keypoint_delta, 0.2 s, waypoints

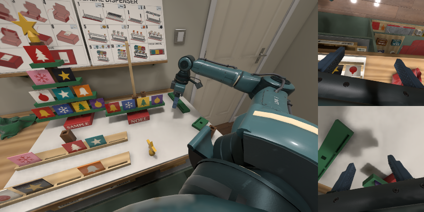R 92 328 488, -14 99 3, -27 -1 -96, 72. L -443 295 -79, -17 97 19, -96 -12 -25, 110. Base. Head -44 36. Camera 440, 0 59 81, 100 0 0

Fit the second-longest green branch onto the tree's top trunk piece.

R515506511500497507474498516 L500500500 B500500500
